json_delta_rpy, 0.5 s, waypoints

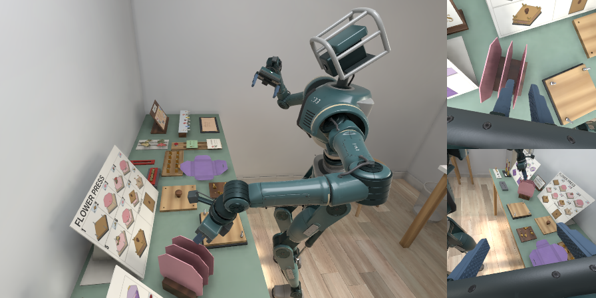R 337 -141 432, 11 87 -47, 92 9 39, 110. L 433 591 197, 45 -8 -89, -21 -98 -1, 26. Base. Camera 294 1025 754, 17 -85 -51, -97 -22 5

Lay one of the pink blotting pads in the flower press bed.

{"right": {"position": {"x": 0.8, "y": 0.2, "z": 0.1}}, "left": {"position": {"x": 22.3, "y": -4.1, "z": -47.8}, "rotation": {"roll": -0.4, "pitch": -0.2, "yaw": 0.1}}, "base": {"forward": -0.8, "left": -0.7, "turn_left": 0.0}}
